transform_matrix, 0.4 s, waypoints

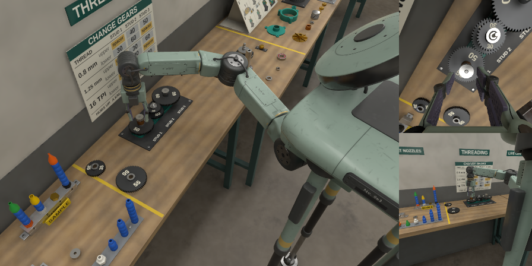R 785 223 98, 0 0 -100, -59 -80 0, 47. Base. Camera -24 648 1015, 48 -44 -76, -68 -73 0
matrix: 0.804 -0.594 0.000 0.785 -0.594 -0.804 -0.001 0.223 0.001 0.001 -1.000 0.098; gripper: 0.047
base: 0.000 0.000 0.000

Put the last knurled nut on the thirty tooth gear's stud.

matrix: 0.977 -0.185 0.105 0.704 -0.185 -0.983 -0.015 0.322 0.106 -0.005 -0.994 0.138
